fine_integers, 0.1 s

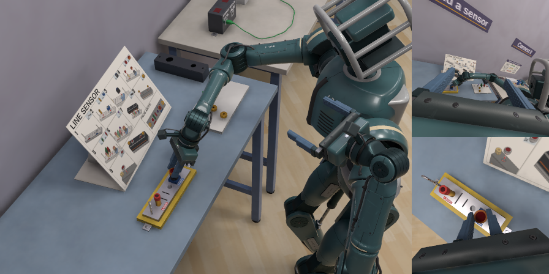R 582 -11 75, 43 12 -89, 28 -96 1, 28. L 235 266 532, 59 -80 -7, -78 -59 20, 110. Base. Camera 493 1111 1388, -1 -69 -72, -100 8 -6
58215,-1110,7537,-29712,-4265,-7045,2761,23514,26647,53159,17517,-6740,14742,11000,0,0,0

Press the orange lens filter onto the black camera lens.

58236,-1105,7098,-29803,-4294,-6747,7,23770,26691,53130,17528,-6725,14718,11000,-9,1,0
